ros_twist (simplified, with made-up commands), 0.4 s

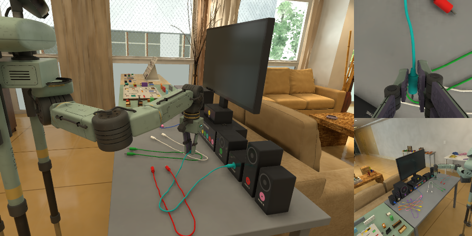R 741 -64 71, 5 4 -100, -66 75 0, 12. Base. Camera 477 -856 487, 23 92 -32, 97 -23 4

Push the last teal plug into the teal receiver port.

twist: {linear: {x: 0.067, y: 0.246, z: 0.022}, angular: {x: 0.00, y: 0.01, z: -0.95}}
gripper: {position: 0.000}
cmd_vel: {linear: {x: 0.000, y: 0.000}, angular: {z: 0.000}}
